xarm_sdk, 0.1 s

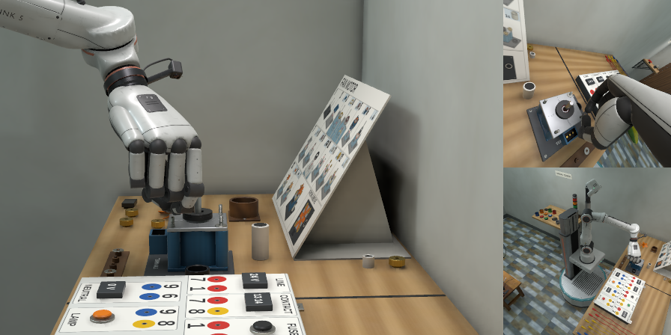R 511 100 98, 0 0 -100, 65 -76 0, 0, tips 24 50 155, 26 79 157, 9 63 92, -15 60 82, -31 59 74. Base. Camera 672 -1045 390, -4 98 -19, 100 4 0
arm.set_servo_cartesian([510.6, 100.0, 98.1, -179.8, 0.0, 40.2])
arm.set_gripper_position(0)
arm.move_thumb(24.3, 50.4, 154.5)
arm.move_index(26.1, 79.3, 157.1)
arm.move_middle(9.5, 62.8, 91.8)
arm.move_ring(-14.5, 59.8, 81.9)
arm.move_little(-30.8, 58.6, 74.2)
base.move(0.0, 0.0, 0.0)

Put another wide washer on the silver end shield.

arm.set_servo_cartesian([510.7, 99.2, 93.1, -179.9, 0.0, 40.3])
arm.move_thumb(24.5, 54.0, 153.3)
arm.move_index(26.0, 75.8, 155.5)
arm.move_middle(9.5, 62.3, 92.5)
arm.move_ring(-14.7, 59.5, 81.6)
arm.move_little(-30.0, 58.2, 74.6)
base.move(0.0, -0.2, 0.0)
